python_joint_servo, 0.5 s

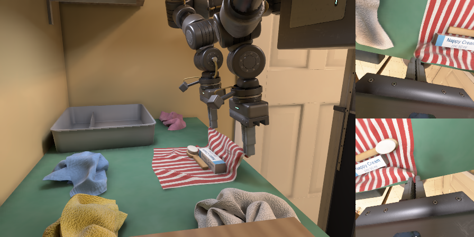R joints 85 15 -116 116 -66 -9 8, 366 -121 83, -12 0 -99, 1 -100 0, 7. L joints 85 15 -116 119 -66 -11 11, 353 121 82, -12 0 -99, 1 -100 0, 2. Torso joints 789. Base. Camera 623 668 301, -17 -96 -24, -99 17 0
right.servo_j([1.486, 0.259, -2.025, 2.028, -1.156, -0.162, 0.148])
right.gripper.move(0.007)
left.servo_j([1.476, 0.262, -2.024, 2.070, -1.158, -0.189, 0.199])
left.gripper.move(0.002)
torso.move(0.789)
base.move(0.000, 0.000, 0.000)

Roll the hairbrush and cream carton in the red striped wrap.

right.servo_j([1.513, 0.265, -2.004, 1.825, -1.161, 0.052, -0.043])
right.gripper.move(0.005)
left.servo_j([1.505, 0.279, -1.996, 1.877, -1.156, 0.023, 0.009])
left.gripper.move(0.003)
